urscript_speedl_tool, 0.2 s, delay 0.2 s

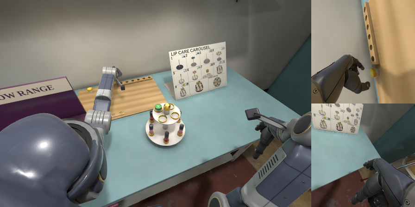R 345 408 223, 0 100 0, 56 0 83, 96, tips 15 -12 123, 21 106 124, 4 106 125, -13 107 122, -28 104 102. L -301 547 775, -61 70 37, -51 0 -86, 26, tips 15 -18 125, 15 -75 126, 6 -43 74, -10 -40 66, -22 -39 60. Base. Head 34 45. Camera 609, 0 71 70, 100 0 0

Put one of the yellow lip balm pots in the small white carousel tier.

speedl(in_tool([0.000, 0.000, 0.000, 0.00, 0.00, 0.00]), a=5) # right
rq_move(0) # right
set_thumb([0.000, 0.000, 0.000]) # right
set_index([0.000, 0.000, 0.000]) # right
set_middle([0.000, 0.000, 0.000]) # right
set_ring([0.000, 0.000, 0.000]) # right
set_little([0.000, 0.000, 0.000]) # right
speedl(in_tool([0.042, 0.001, 0.042, 0.00, 0.00, 0.00]), a=5) # left
rq_move(186) # left
set_thumb([0.000, 0.000, 0.000]) # left
set_index([0.000, 0.000, 0.000]) # left
set_middle([0.000, 0.000, 0.000]) # left
set_ring([0.000, 0.000, 0.000]) # left
set_little([0.000, 0.000, 0.000]) # left
set_base([0.000, 0.000, 0.00])
set_head([0.00, 0.00])
